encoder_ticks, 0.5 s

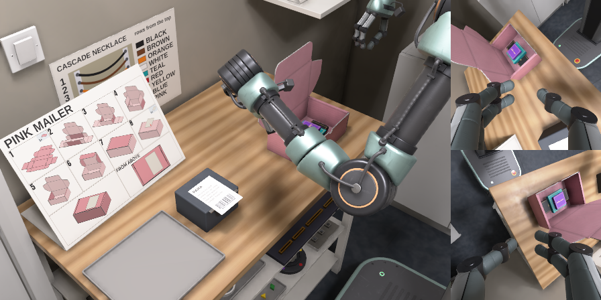R joints 3 29 119 54 -105 -43, 420 -243 230, 8 38 -92, 39 84 38, 25, tips 0 -22 145, 12 21 146, -12 21 146. L joints 4 35 111 72 -96 -25, 433 237 241, 5 -58 -81, -68 57 -46, 33, tips 0 25 146, 12 -25 147, -12 -25 147. Torso joints 854. Base. Camera -62 1018 927, 48 -59 -65, -78 -62 -1
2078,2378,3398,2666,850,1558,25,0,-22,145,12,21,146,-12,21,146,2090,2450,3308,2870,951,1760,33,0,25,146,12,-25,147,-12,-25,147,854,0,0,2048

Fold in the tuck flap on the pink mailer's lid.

2091,2468,3245,2978,1003,1831,25,0,-21,145,12,21,146,-12,21,147,2186,2373,3105,2992,961,1898,26,0,19,144,12,-21,146,-12,-21,146,854,0,0,2048
